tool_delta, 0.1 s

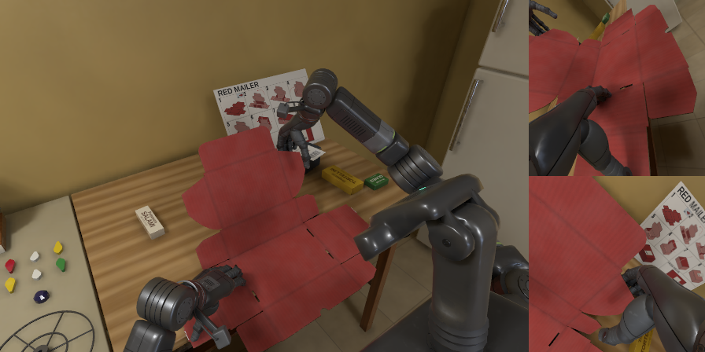R 76 469 751, 14 97 -18, -59 22 77, 76, tips 15 1 124, 21 91 125, 4 92 125, -12 93 121, -28 94 107. L -109 652 420, -7 98 16, -57 9 -82, 96, tips 15 32 111, 21 -123 114, 4 -124 114, -13 -123 111, -28 -118 91. Base. Camera 1496, -1 57 82, 100 2 0

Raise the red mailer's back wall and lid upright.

R499492499499500497507t500495500i500506500m500505500r499505500l500504498 L500500515504502500500t500494504i501500500m499509504r500499499l500499499 B500500500
